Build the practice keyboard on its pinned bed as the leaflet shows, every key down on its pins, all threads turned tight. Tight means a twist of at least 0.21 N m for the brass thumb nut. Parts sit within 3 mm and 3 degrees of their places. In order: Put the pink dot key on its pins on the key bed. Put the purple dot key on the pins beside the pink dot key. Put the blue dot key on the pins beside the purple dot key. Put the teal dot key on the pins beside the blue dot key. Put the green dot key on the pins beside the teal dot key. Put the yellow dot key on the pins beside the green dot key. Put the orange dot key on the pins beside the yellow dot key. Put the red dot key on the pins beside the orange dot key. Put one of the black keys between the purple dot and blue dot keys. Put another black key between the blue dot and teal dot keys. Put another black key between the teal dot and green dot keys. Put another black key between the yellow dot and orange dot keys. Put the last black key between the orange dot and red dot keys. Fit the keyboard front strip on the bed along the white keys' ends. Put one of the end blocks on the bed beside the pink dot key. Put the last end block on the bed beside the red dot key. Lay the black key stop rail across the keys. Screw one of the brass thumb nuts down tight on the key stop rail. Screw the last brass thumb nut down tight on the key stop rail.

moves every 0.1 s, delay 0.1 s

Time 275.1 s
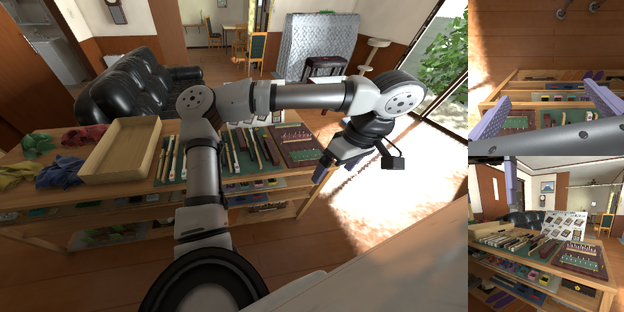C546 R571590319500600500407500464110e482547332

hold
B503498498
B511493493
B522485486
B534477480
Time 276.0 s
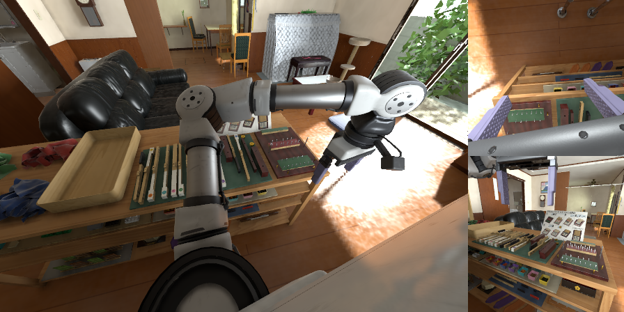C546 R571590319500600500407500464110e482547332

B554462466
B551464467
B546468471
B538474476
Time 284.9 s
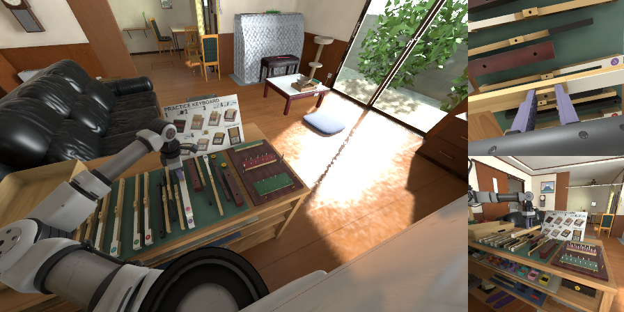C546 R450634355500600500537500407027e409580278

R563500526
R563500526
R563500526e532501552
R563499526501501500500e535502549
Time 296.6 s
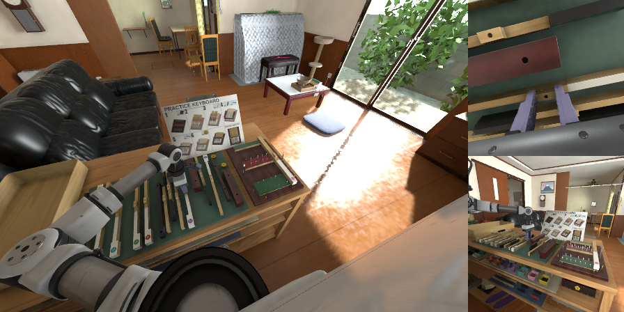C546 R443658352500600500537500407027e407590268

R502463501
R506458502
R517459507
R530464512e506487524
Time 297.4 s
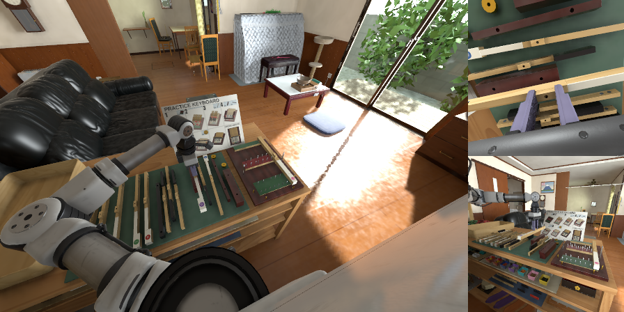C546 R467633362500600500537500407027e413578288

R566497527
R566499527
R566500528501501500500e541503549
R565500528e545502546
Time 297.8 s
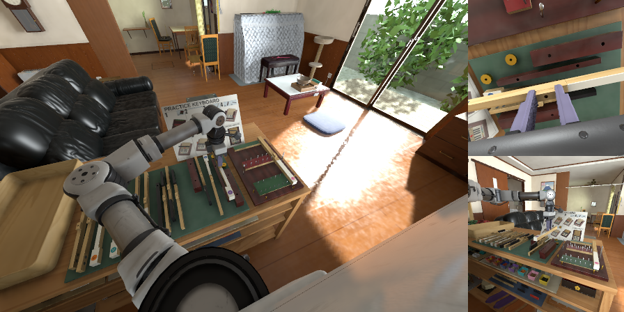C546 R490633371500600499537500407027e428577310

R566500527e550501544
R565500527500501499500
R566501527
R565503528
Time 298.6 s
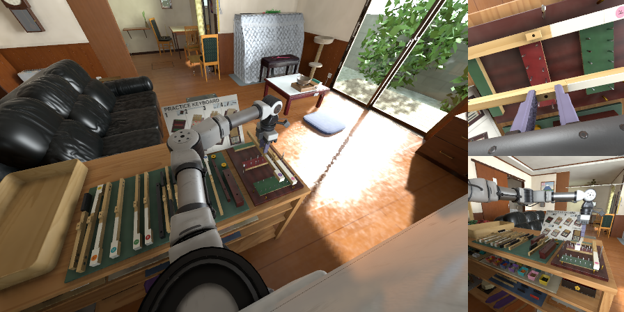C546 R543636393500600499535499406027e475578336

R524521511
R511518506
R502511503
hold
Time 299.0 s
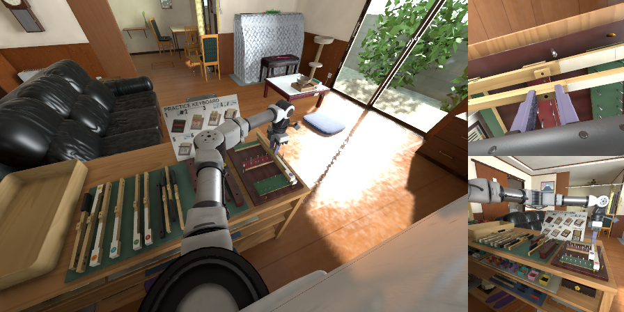C546 R552643397500600500535500406027e483581337

hold
R499500500
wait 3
R499501500
R499503500500499500500
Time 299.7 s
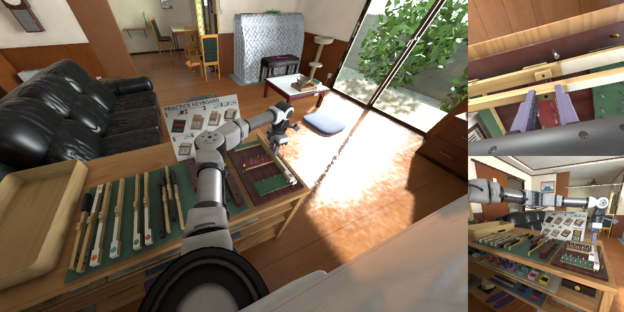C546 R552644397500600500535500406027e483581337

R500504501500498500500
R500505501
R500505500
R500505500
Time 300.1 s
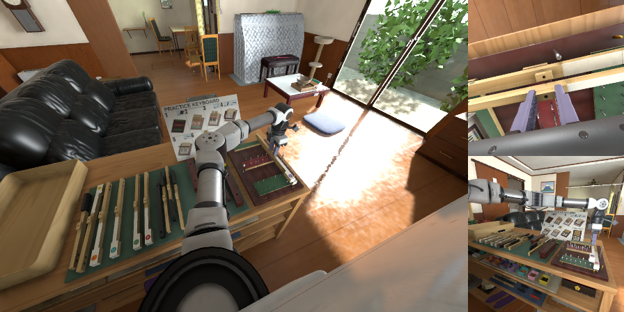C546 R551646397500600500537500407027e483582337

R500505500
R500505500
R500505500
R500505500
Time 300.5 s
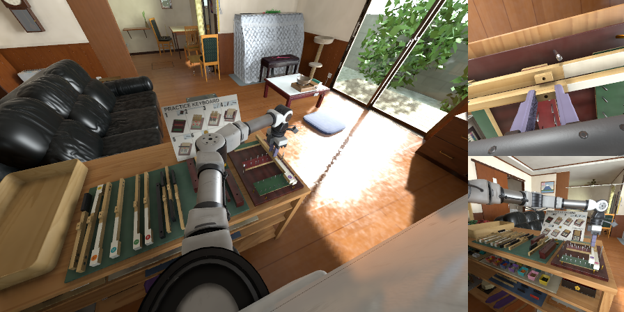C546 R551648397500600500537500407027e483583337

R500506500
R500506500
R500505500
R500505500
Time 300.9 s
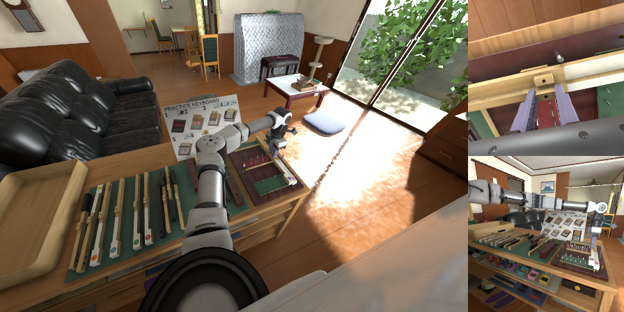C546 R552651397500600500537500407027e483585337

R500505500
R500505500
R500505500
R500505500
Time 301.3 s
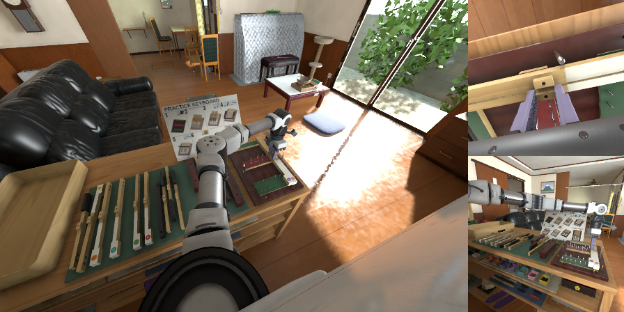C546 R552653397500600500537500407027e484586337

hold
hold
R500501500
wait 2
R500501500500501500510
R500501500500500500507
R500501500500500500500
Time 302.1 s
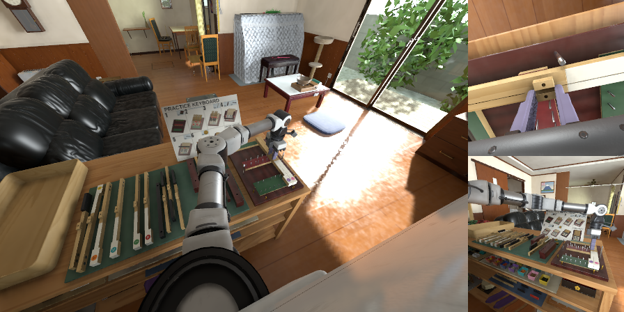C546 R552653397500600500536501407027e484586337

hold
hold
hold
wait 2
R500490500
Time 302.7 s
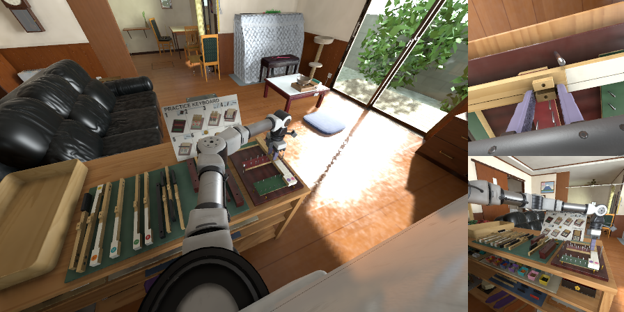C546 R552654397500600500536501407034e484586337

R499478500500498500503
R493468497500489500500
R486466494500478500500
R476472490500471500500e472489496
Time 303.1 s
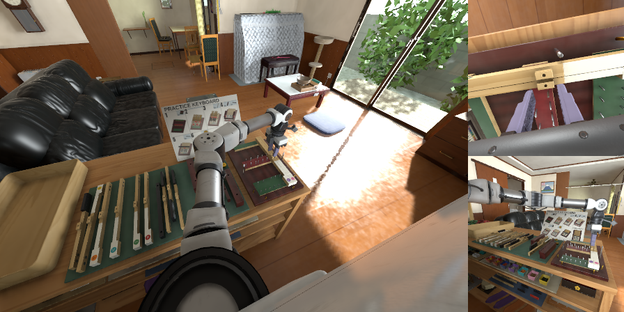C546 R548641396500600501554501416037e480581337

R469481487500468500500e465494493
R466490486499466500500e464499491
R467494486499466500500
R468499486499466500500
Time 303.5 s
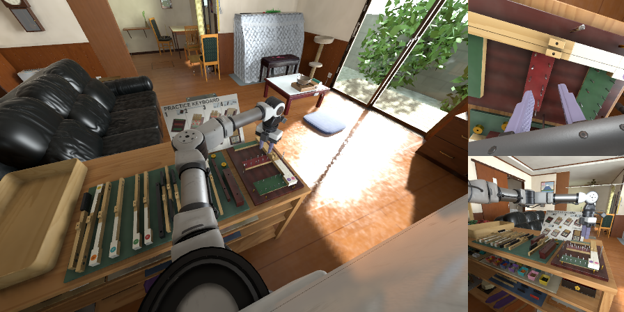C546 R536636391500600500583500445037e466579333

R469500487500466500500
R470500488500466500500
R471500487500467500500
R471500488499467500500
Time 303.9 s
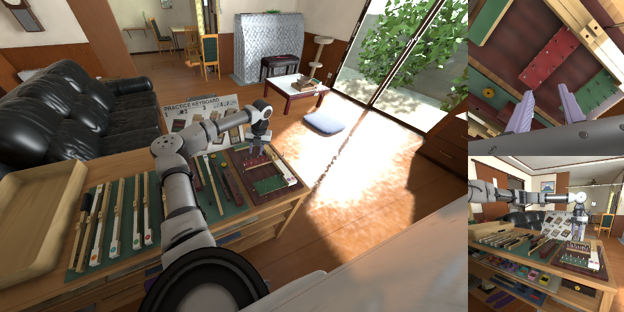C546 R524636385500600501599500489037e453578328

R471500488499466500500
R472500488499466500500
R472500488500467500500e477505485
R472500488500467500500
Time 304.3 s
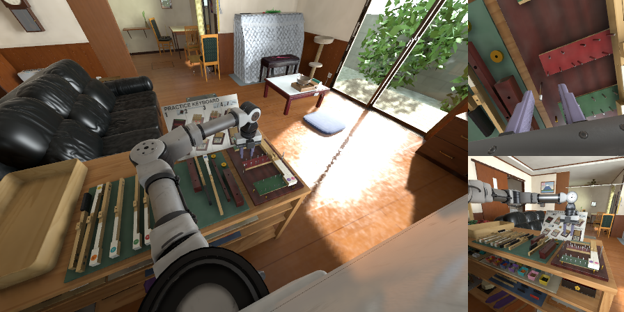C546 R511637380500600500591500541037e443579322

R472501488500466500500
R472501489500466500500
R472501489499466500500
R471502488499467500500
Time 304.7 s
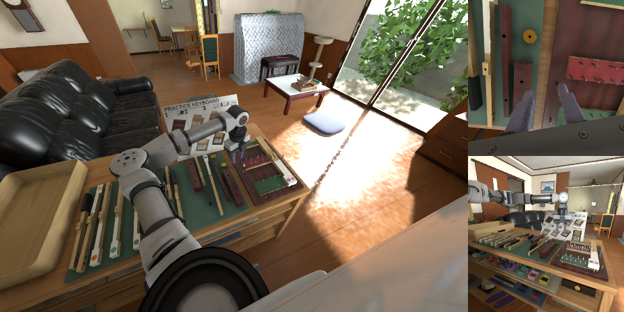C546 R501637376500600500567500574037e434581315

R471503487500467500500
R469503487500466500500
R469504487500466500500
R467506486499467500500
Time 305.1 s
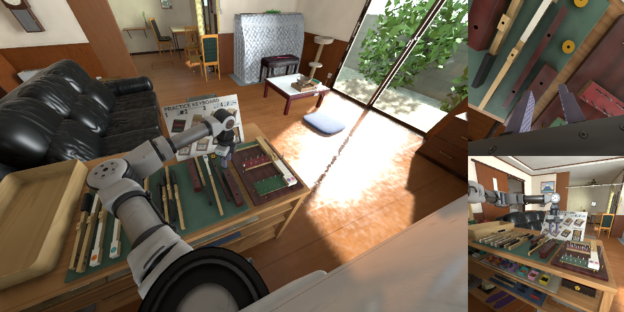C546 R489638371500600501525499597037e425581306

R466509486499467500500e480509473
R467515486499468500500
R471519488500471500500
R481521492500479501500
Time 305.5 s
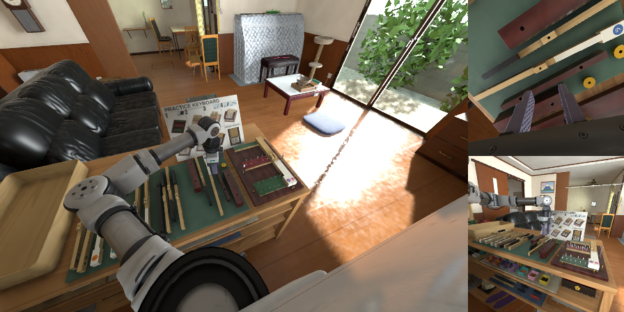C546 R476644365500600500481500598037e418586295

R490517496500487500500
R497511499500494500500
hold
hold
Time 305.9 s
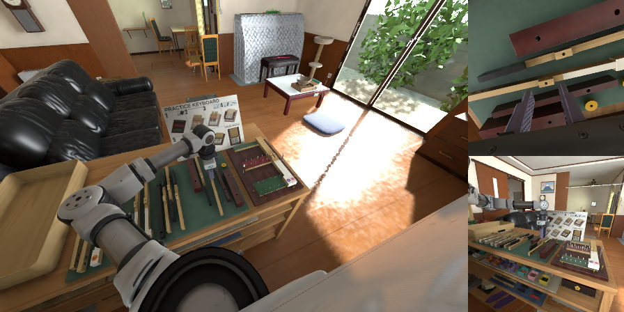C546 R473649364500600500469500595037e416589293

hold
R500508500500499500500
R500516501
R500522501
R501522500500499500500
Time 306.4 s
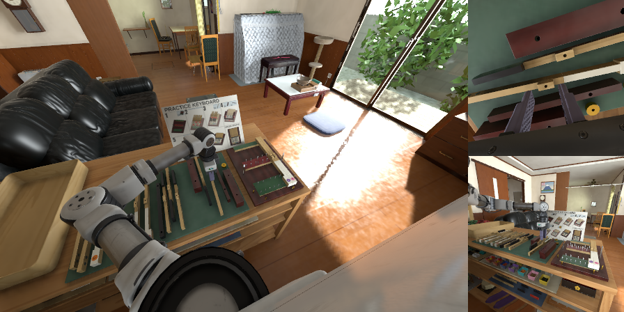C546 R473656365500600500469500595037e417591293

R500519500
R500513500
R500507500
hold
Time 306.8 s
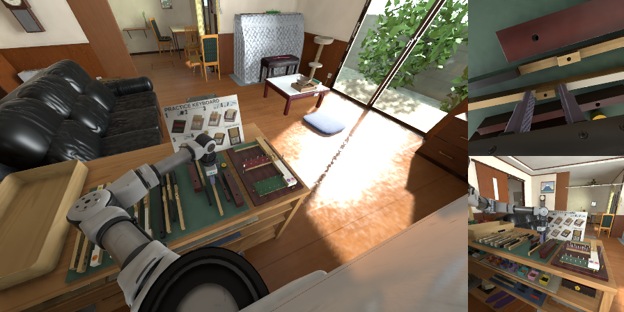C546 R473660364500600500468500595037e417594293

hold
hold
R500500500500500500462
hold
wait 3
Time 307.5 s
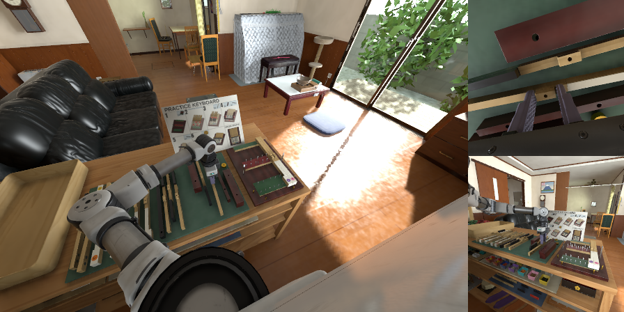C546 R473660364500600500468500595028e417594293

hold
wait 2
R500489500
R500476500500502500500
R502462501500510500500
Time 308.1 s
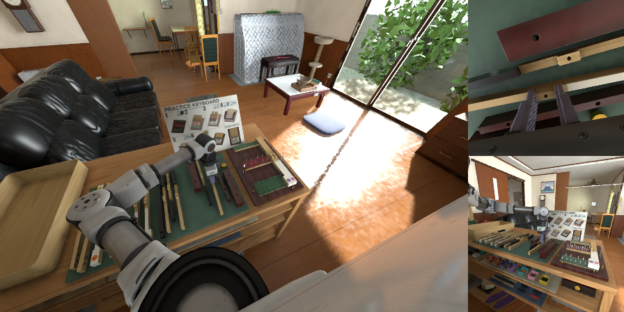C546 R473656364500600500469500595027e417592293

R506456502499519500500
R513458505499527500500
R519466507500531500500
R525476510500533500500e512489520
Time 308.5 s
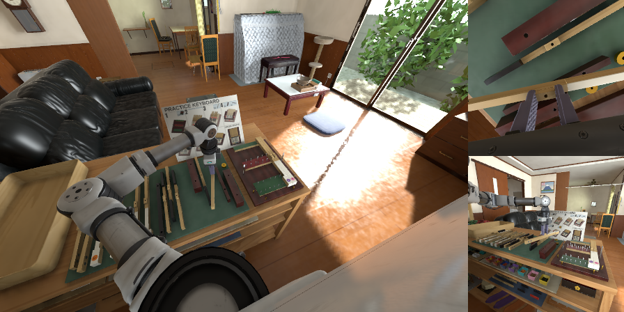C546 R479639367500600500508500600027e419582297

R528484512500534500500e517494524
R529492513500534500500
R529495513500534500500
R529500511500534500500
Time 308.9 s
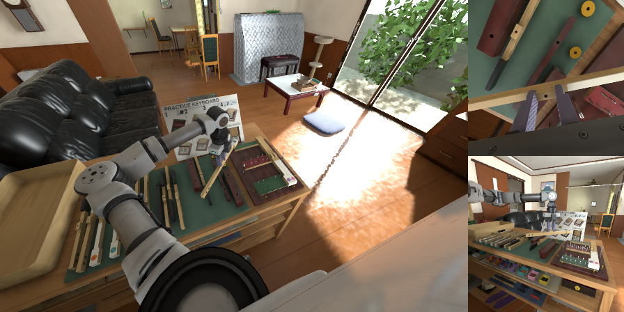C546 R489635371500600500548500588027e426580307

R528499511500534500500
R527500511500534500500
R527500511500534500500
R527500512500534500500
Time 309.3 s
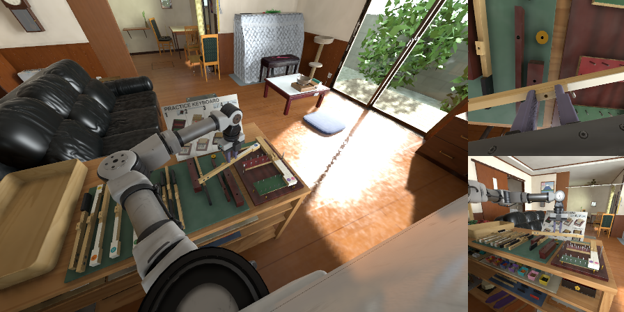C546 R501635376500600499583501555027e434579315

R526500512501534500500
R526499511501534499500
R526499511500534499500
R527500511500534500500
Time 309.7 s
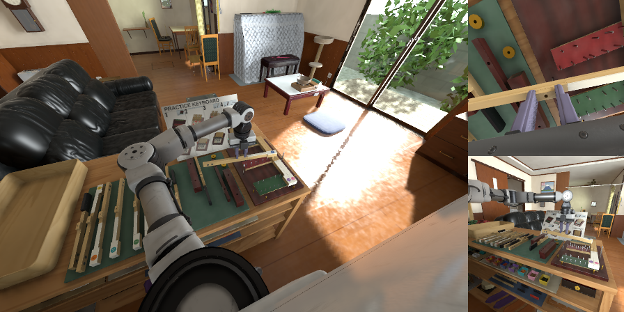C546 R511634380500600500599500510027e442578322

R528501512500534500500
R528501512500534500500
R528501512500534500500
R529502512501534500500
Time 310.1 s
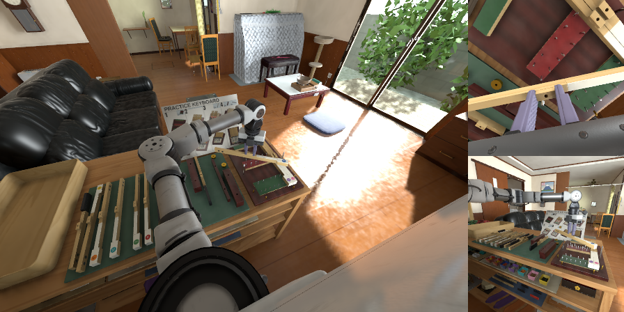C546 R523635385500600499593500463027e452578328

R530502512501534500500
R532504513500534500500
R533506514500534500500
R534510514500533500500
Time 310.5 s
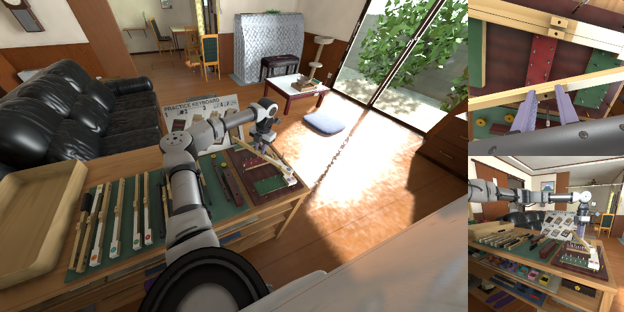C546 R537637391499600499560500420027e465578333

R531513513501530500500
R523516510501523499500
R512515506501514499500
R504510502500507500500
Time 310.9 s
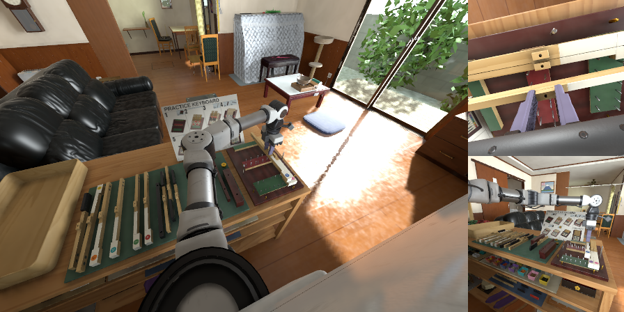C546 R545643394500600500536500407027e475581336

hold
hold
hold
R500500500500499500500
R500501500
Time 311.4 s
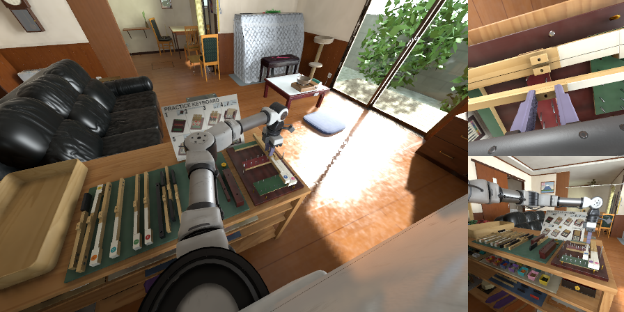C546 R545644394499600500535500406027e476581336

R500503500500498500500
R500505500
R500505500
R500505500
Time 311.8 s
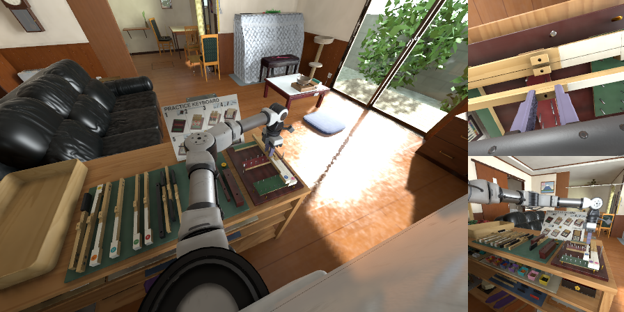C546 R545645394499600500536500407027e476582336

R500505500
R500505500
R500505500
R500505500
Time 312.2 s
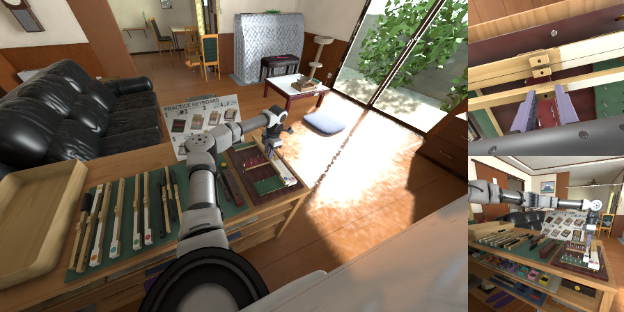C546 R545648394499600500536500407027e476583336

R500505500
R500505500
R501506500e500507499
R501506500
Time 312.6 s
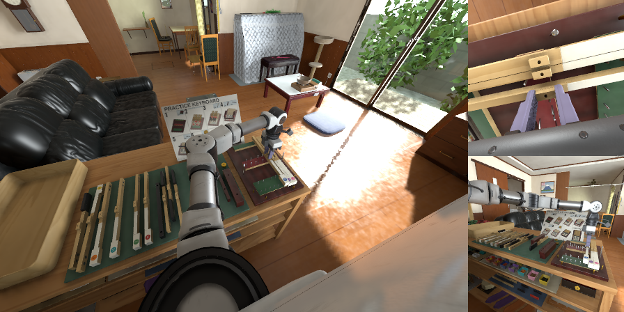C546 R545649394499600500536500407027e476585336

R500506500
R499505500
R500505500
R500505500
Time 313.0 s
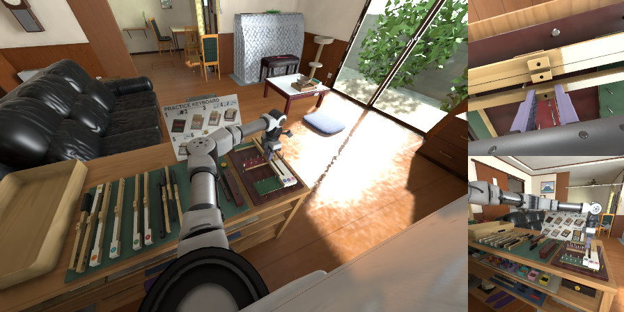C546 R545652394499600500536500407027e476586336

R500504500
R500502500
hold
hold
R500501500500500500510
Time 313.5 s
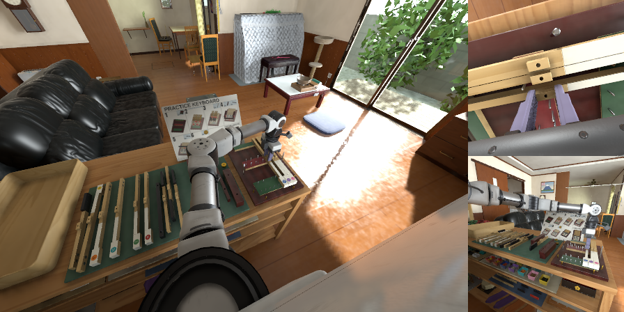C546 R545653394499600500536500407027e476587336

R500501500500500500507
hold
hold
hold
hold
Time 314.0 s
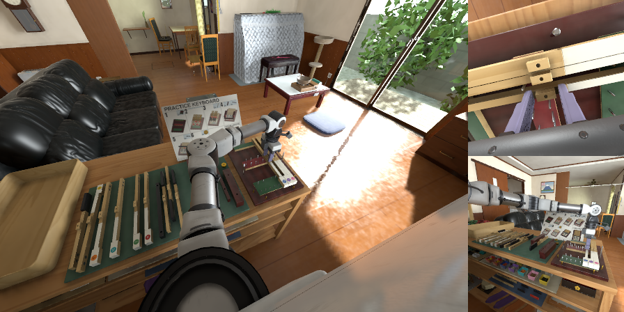C546 R545653394499600500536500407034e476587336

hold
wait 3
R500490500
R498480499500500500503
R490475496
